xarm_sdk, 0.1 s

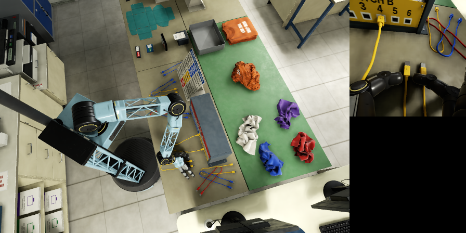R 210 -554 10, 34 -63 -70, -79 -59 14, 19, tips 0 -22 158, 30 125 157, 0 20 160, -30 125 157. Camera -26 -639 1659, 30 22 -93, 48 -88 -5
arm.set_servo_cartesian([209.6, -553.6, 10.4, 168.3, -44.3, -45.0])
arm.set_gripper_position(108)
arm.move_thumb(0.0, -22.3, 157.6)
arm.move_index(30.3, 124.7, 156.9)
arm.move_middle(0.0, 20.3, 160.0)
arm.move_ring(-30.3, 124.7, 156.8)

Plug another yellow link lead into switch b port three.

arm.set_servo_cartesian([209.1, -553.7, 9.5, 168.2, -44.2, -44.9])
arm.set_gripper_position(55)
arm.move_thumb(0.0, -17.3, 157.6)
arm.move_index(30.3, 125.2, 156.4)
arm.move_middle(0.0, 15.4, 160.0)
arm.move_ring(-30.3, 124.8, 156.7)
